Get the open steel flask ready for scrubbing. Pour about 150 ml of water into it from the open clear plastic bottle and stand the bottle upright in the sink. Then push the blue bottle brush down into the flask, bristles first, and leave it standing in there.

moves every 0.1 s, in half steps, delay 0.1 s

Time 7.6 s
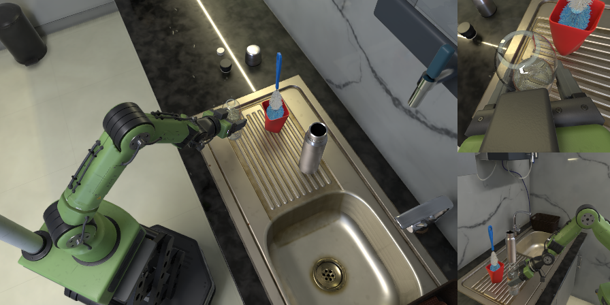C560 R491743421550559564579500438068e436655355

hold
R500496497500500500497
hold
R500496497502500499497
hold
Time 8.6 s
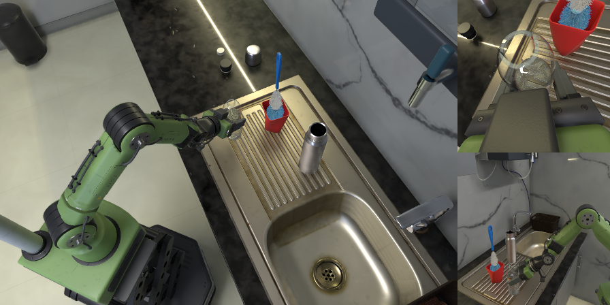C560 R491742421550559564579500438059e436655354

R519450475
R533438457499502498500
R549438439494504492500
R562446427490506487500
R570456420487508483500
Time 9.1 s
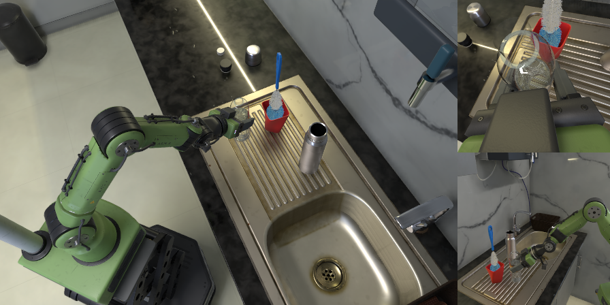C560 R500730411553559561577495437058e434649347

R570460418484510479500
R570462418481510479500
R572460416480512478500
R572462416477512477500
R572464416476514476500
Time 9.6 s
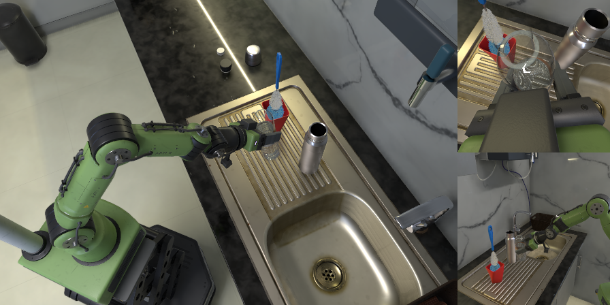C560 R519720389569557545568470433059e433646341

R573466418476514476500
R574468422474514477500
R575472427473514478500
R574474432472514476500
R575480440473514478500
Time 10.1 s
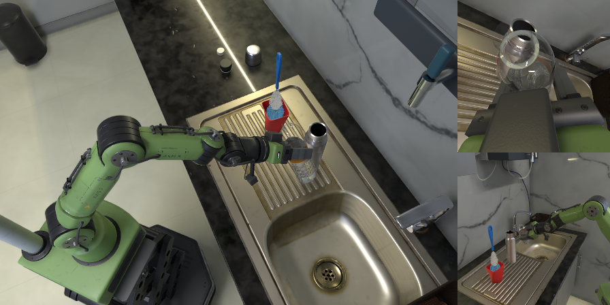C560 R540713368585548523550442436059e436648341

R576486448471514479500
R577492458471514479500
R575498472471514479500
R568500483472512481500
R555502496475510484500
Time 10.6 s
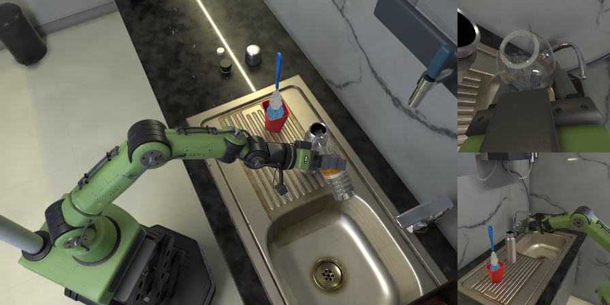C560 R562711357594535500530419450059e446662348

R532498505481508489500
R514494512491506495500
R503492510
R498496504499500498500
hold
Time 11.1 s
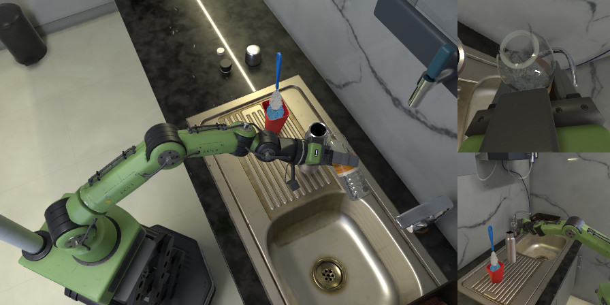C560 R569711359595528492522412458059e452675353

hold
R497494500499500498500
hold
R496494501498500497500
R494496502495500496500
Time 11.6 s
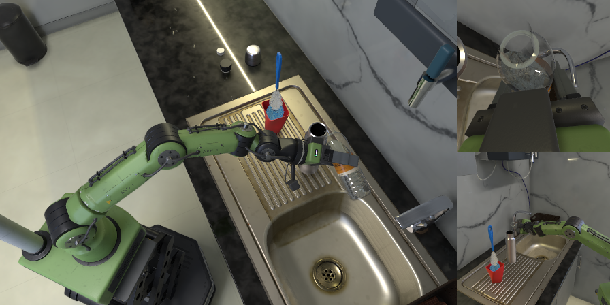C560 R569711359596528491522412459059e452675354

R492494503491500495500
R492490506485502491500
R492488506479502489500
R494484505475500487500
R496480501475500487500
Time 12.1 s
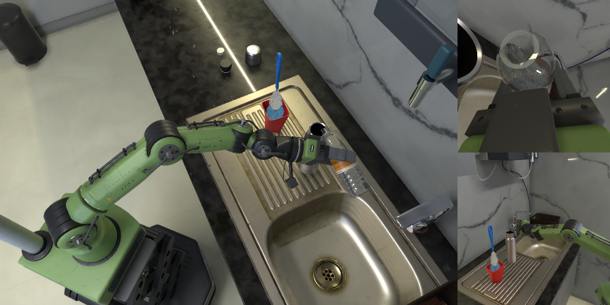C560 R568710360597520488515406471059e451677358

R498478497476500486500
R499478498479500489500
R498480497481500489500
R496484498485500491500
R497488500489500493500
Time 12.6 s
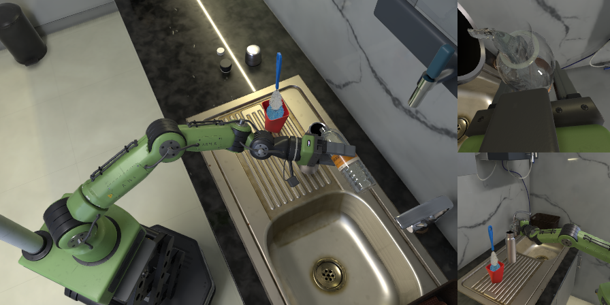C560 R568706360599506485505401491059e450681362

R497490500
R496492498496500498500
hold
R496494498499500498500
R497494500499500498500
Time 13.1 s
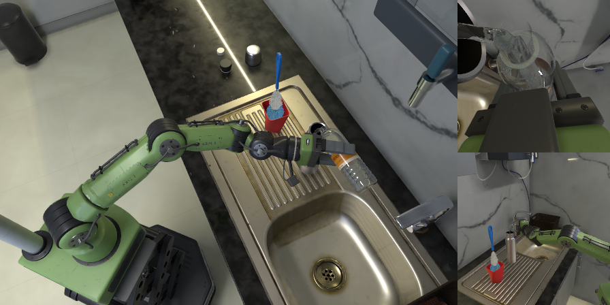C560 R567705360599503485503400495059e450682363

R499494498496500498500
hold
R496494498499500498500
R496494498499500498500
hold
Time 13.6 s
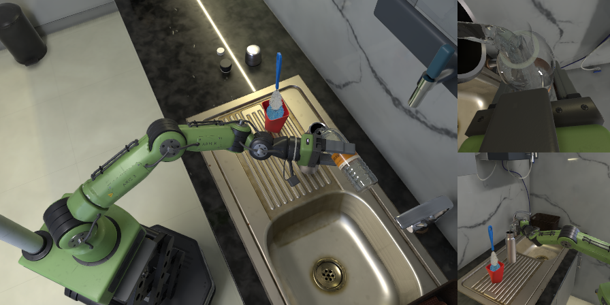C560 R568705360599502485502400497059e450682363

R497494500499500498500
R497492500498500497500
hold
R496494498497500500500
R496494498497500500500
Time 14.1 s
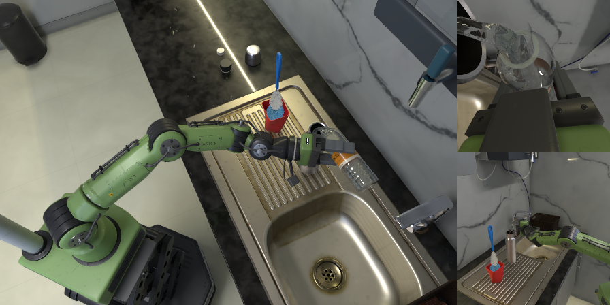C560 R568704360599501485501400498059e450683363

hold
R497494500498500497500
hold
R497494500
R496494498499500498500
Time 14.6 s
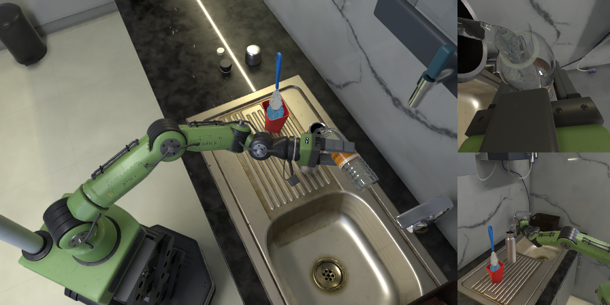C560 R568704360599500485500400500059e450683363

R496494498497500500500
R497494500497500500500
hold
R497494500498500497500
hold
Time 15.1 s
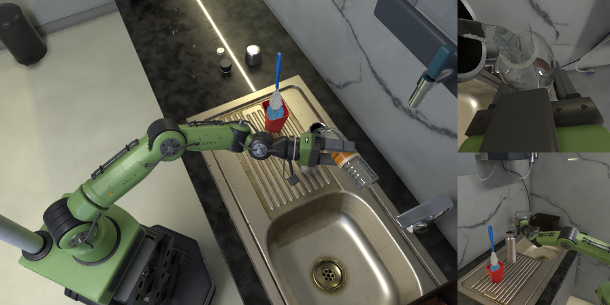C560 R567703360599499485499400502059e450683364

R497494500
R497494500499500498500
R496494498497500500500
R496494498497500500500
R497492500499500498500
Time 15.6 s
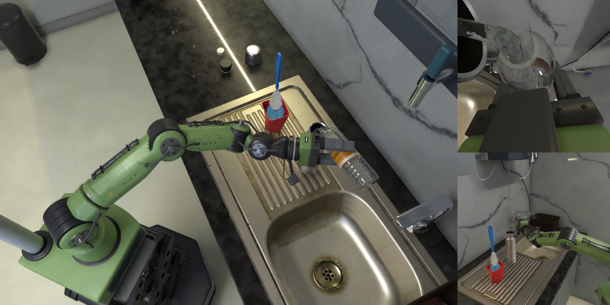C560 R567703360599498485498400504059e449684364

R497496500
R499500498504500502500
R497504500512500506500e501488489
R496506501520500510500
R494510502525500513500
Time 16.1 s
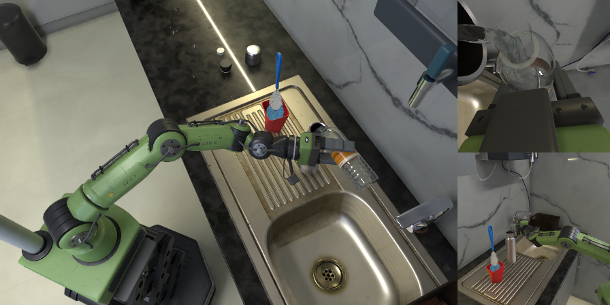C560 R567704361599501485501400498059e450683363

R494514502528500514500
R496514501529500515500
R497516500529500515500
R498514497528500514500
R497512500525500513500
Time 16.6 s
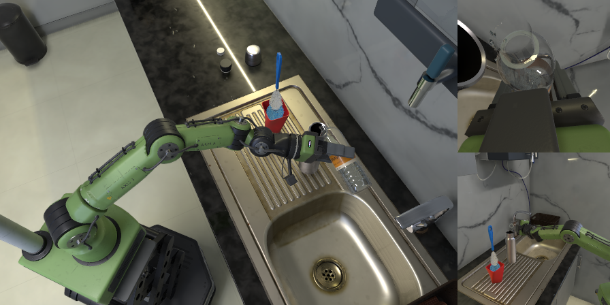C560 R567709362597520488516406469058e450676358

R497506500521500511500
R497504500515500509500
R496502498508500504500
hold
hold
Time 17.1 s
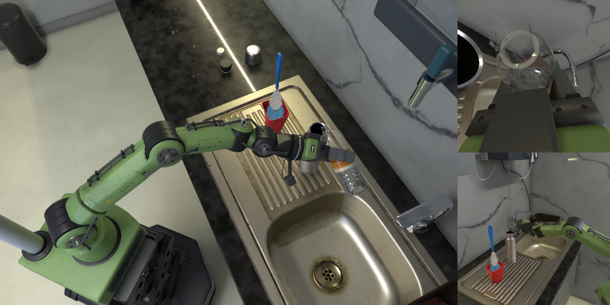C560 R567712362596528491522412458059e451674355

R499494498
hold
hold
hold
hold
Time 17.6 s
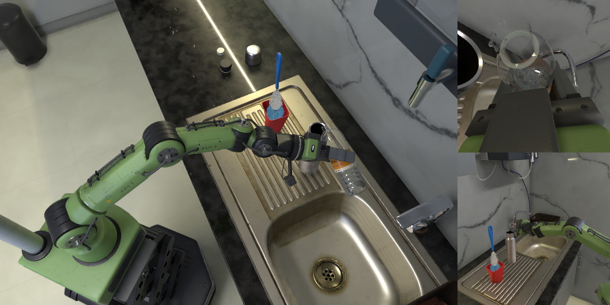C560 R567711362596528491522412458059e451674355

hold
hold
hold
hold
hold
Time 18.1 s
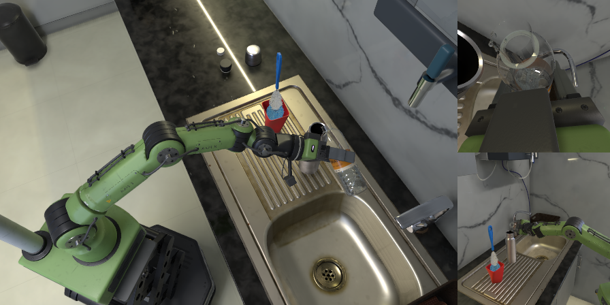C560 R567711362596528491522412458059e451674355

hold
hold
hold
hold
hold
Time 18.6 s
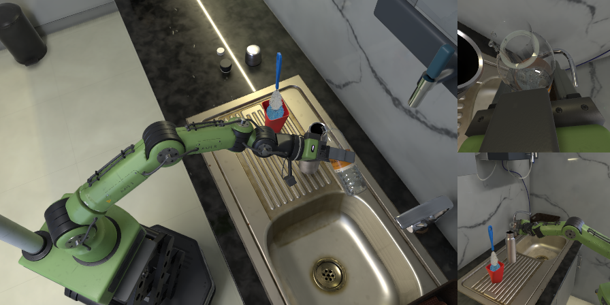C560 R567711362596528491522412458059e451674355

hold
hold
hold
R503498488
R508502474500500500500
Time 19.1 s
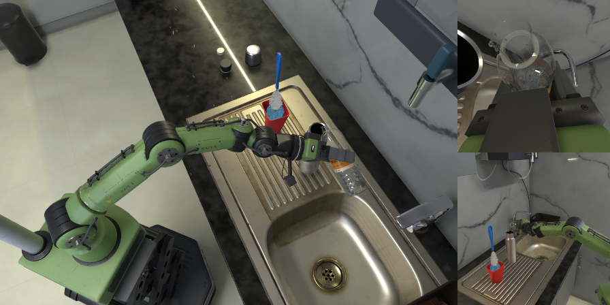C560 R567711361596528491522412458059e451674355

R511514461509502505500
R511526456520504510500
R507534459527506512500
R501536469531506514500
R498538474534506514500
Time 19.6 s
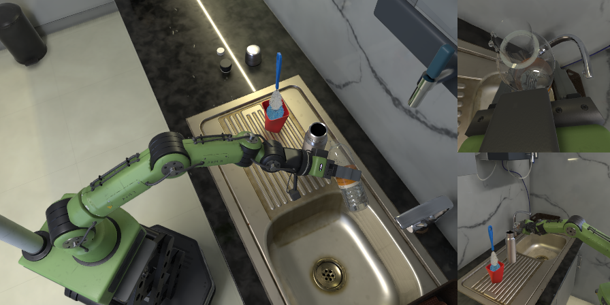C560 R570718352593537493527422444058e454675348

R497540477534506514500
R494540479533506513500
R495538481533506513500
R494538482533506513500
R495536484533506513500
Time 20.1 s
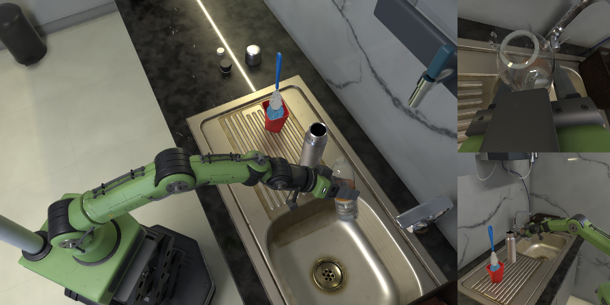C560 R570731346586551502532450419058e459677336

R495534484534506511500
R495532484534506511500
R495536484534506511500
R496534485534506511500
R496534485536506510500
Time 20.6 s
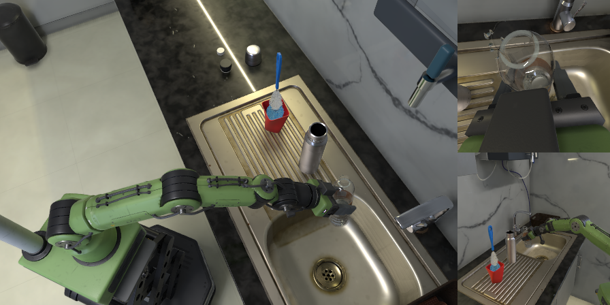C560 R569741342581557514531479407058e462681328

R495538484533506510500
R495556474526504508500
R497574467518502504500
R499590463
R499594466503500500500
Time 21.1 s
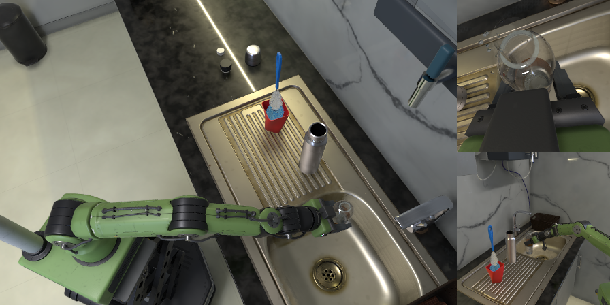C560 R569757336577558525528504404058e465692316

R498592474
R498582484
R497560492
R496538495
R498524497
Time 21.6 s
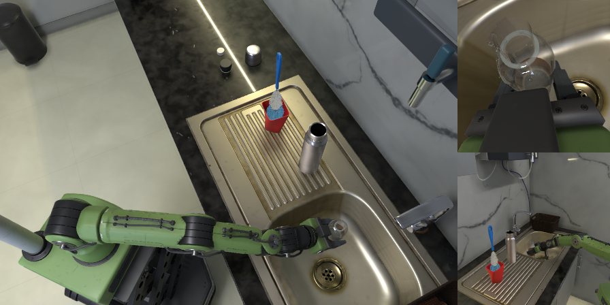C560 R569779331577558525528505404058e467713313

R499518498
R497512500
R497506500
hold
hold
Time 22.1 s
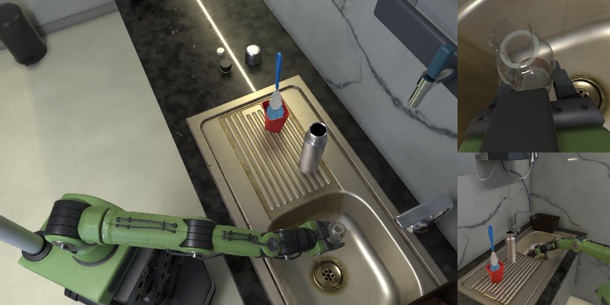C560 R569783331577558525528505404058e466719313

hold
R497502500500500500536
hold
hold
hold
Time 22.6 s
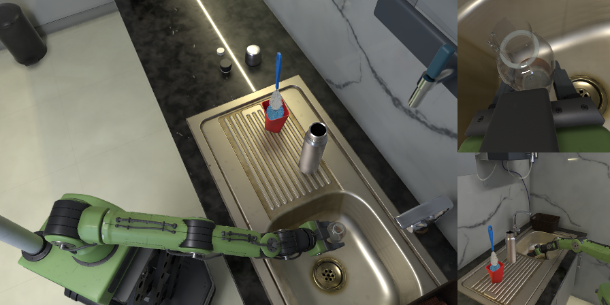C560 R569784331577558525528505404070e466720313

hold
hold
hold
hold
hold
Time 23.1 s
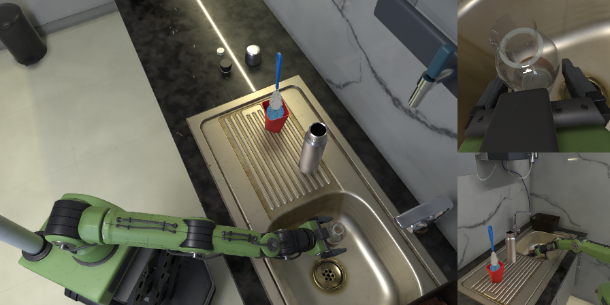C560 R569784331577558525528505404094e466720313

hold
hold
hold
hold
R497496500
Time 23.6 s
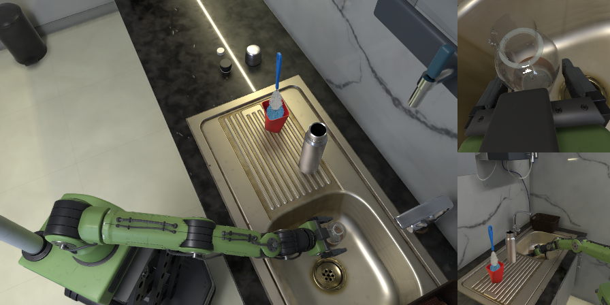C560 R569784331577558525528505404094e466720313

hold
hold
R493482498
R489464496
R489436493
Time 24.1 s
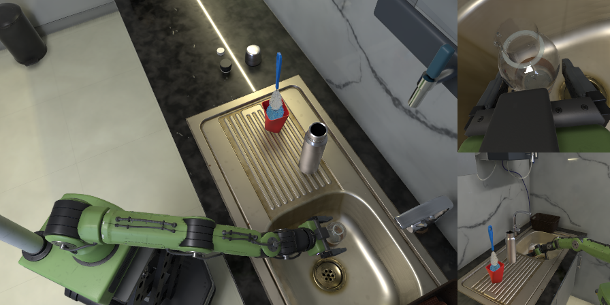C560 R568780331577558525528505404094e467714313

R494416495
R504398499
R512390503
R516388508
R517388512
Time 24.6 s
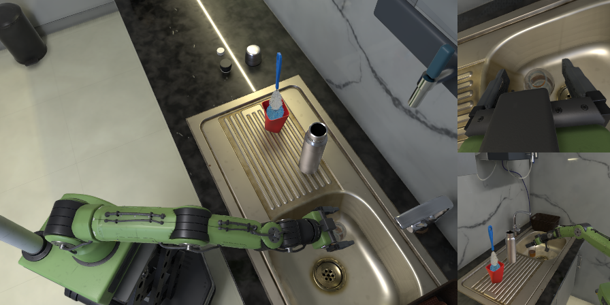C560 R570755331577558525528505404094e466694313

R509388518502500499500
R497390522504500495500
R475396532503498488500
R452406540504498482500e458394505
R434420546505498481500
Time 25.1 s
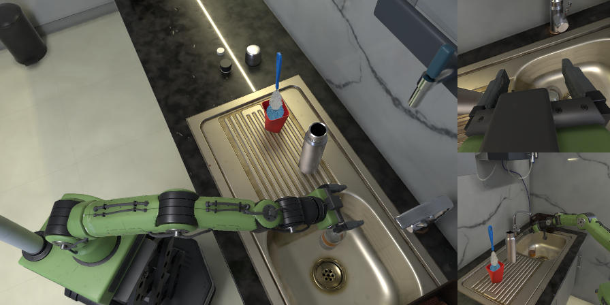C560 R569730337581553527529505404094e462679315

R422434550505498481500
R416450558505498481500
R415458561505498481500
R417464566505498481500
R420466572505498481500
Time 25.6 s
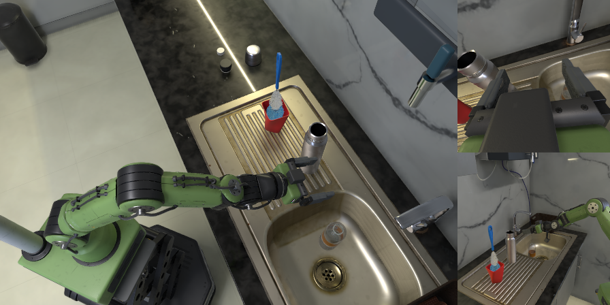C560 R548714352588536530531504405094e447655319

R424468579505498481500
R430470582505498481500
R435472589505498481500
R440472589505498481500
R443472593504498482500e485502562
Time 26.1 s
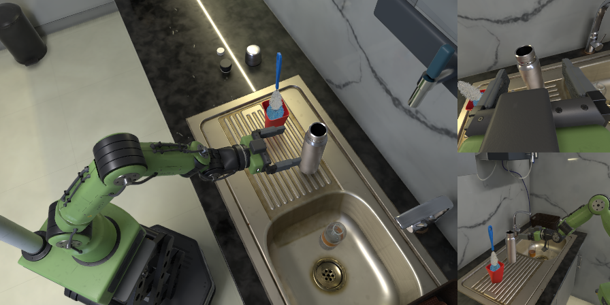C560 R527706376593516533533503406094e437647334

R447470594504498482500
R451468596505500484500
R454468597507500482500
R459466597505500481500
R466466597504500479500
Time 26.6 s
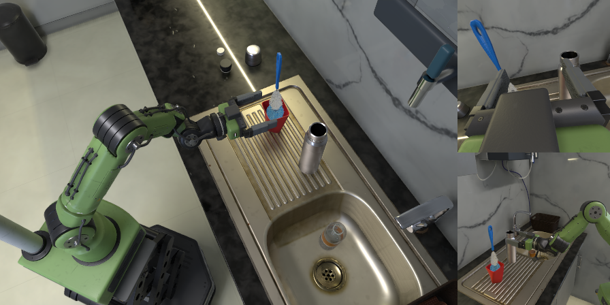C560 R514698403593499536536501407094e433652354

R478468593505500481500
R492472585505498484500
R508478557
R516486528501500494500
R513492507
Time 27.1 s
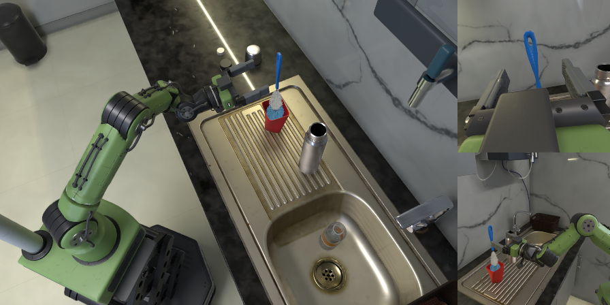C560 R512692422592487536536500407094e432660366

hold
hold
hold
hold
hold
